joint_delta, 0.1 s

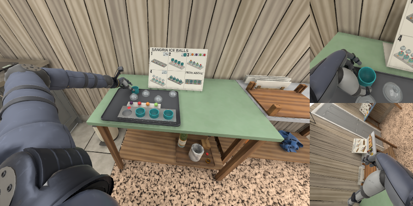R joints 54 73 12 137 60 -95 148, 421 -356 495, 89 45 7, 45 -85 -29, 96, tips 15 -12 123, 21 106 124, 4 106 125, -13 107 122, -28 104 102. L joints -56 107 24 78 65 -7 105, 615 581 59, 56 -41 -72, -59 -81 0, 43, tips 15 -7 125, 15 -87 126, 6 -44 74, -10 -40 66, -22 -39 59. Torso joints 595. Base. Head 34 41. Camera 120 47 515, 63 42 -65, 56 -83 0

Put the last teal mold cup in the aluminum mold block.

R499500501500500500500500t500500500i500500500r500500500 L425505571482449500547497t500497500i500503500m500500500l500501499 B500500500
